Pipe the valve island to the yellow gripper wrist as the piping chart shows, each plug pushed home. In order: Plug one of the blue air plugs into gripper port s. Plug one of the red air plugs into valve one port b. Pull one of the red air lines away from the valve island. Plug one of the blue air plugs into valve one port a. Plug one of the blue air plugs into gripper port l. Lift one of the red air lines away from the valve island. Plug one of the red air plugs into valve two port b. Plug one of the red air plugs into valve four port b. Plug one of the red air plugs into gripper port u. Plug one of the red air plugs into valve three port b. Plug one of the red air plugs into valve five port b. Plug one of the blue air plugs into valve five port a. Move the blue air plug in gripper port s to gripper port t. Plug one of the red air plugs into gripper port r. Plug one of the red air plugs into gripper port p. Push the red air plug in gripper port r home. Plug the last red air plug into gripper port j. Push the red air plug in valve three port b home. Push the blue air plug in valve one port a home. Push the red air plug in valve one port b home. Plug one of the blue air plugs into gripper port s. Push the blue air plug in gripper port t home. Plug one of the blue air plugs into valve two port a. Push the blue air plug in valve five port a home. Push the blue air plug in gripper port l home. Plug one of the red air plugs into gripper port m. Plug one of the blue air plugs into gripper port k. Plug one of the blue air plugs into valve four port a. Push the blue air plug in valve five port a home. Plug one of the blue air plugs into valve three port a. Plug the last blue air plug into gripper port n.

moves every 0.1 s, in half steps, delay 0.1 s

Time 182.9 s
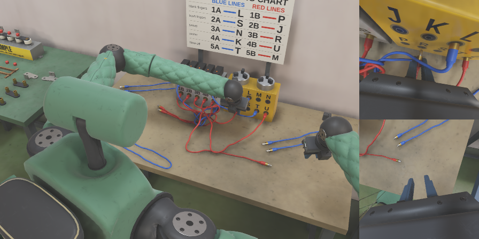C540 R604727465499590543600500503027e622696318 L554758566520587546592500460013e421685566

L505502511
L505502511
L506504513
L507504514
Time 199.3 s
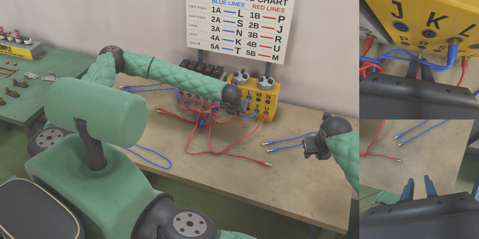C540 R604727465499590543600500503027e622697318 L554758566523582553591500459012e421686566

L504498509
L504498509
L504500509
L504500509
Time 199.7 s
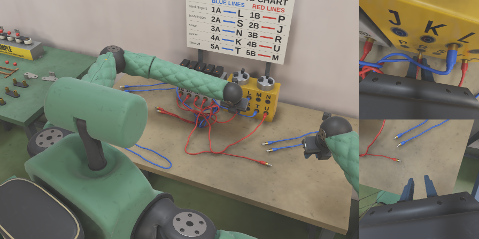C540 R604727465499590543600500503027e622697318 L555758568522582552592501460012e421686566

L505500511
L506500513
L507500514
L507500514
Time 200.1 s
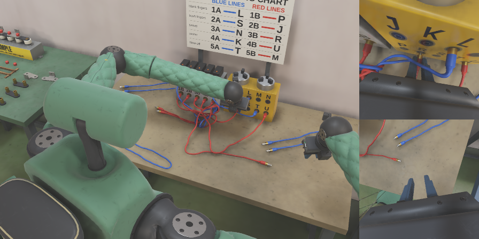C540 R604727465499590543600500503027e622697318 L555758569522583552592501460012e422687566

L508500516
L507500519
L509500520e508504498
L510500522e508504498
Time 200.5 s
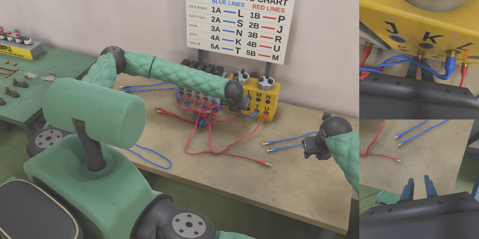C540 R604727464499590543600500503027e622697318 L556758570522583551591501460012e422687566

Le508506498
L498498501500500500500
L498500501501500497500
hold
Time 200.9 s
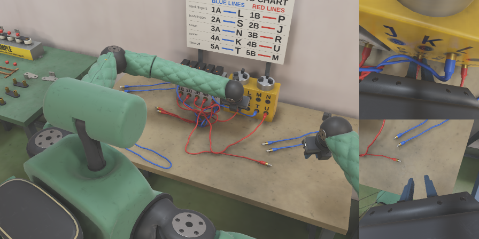C540 R604727465498591542600500503027e622697318 L556758570522582552592501460012e422686566

hold
hold
hold
hold
L500500500499502498500
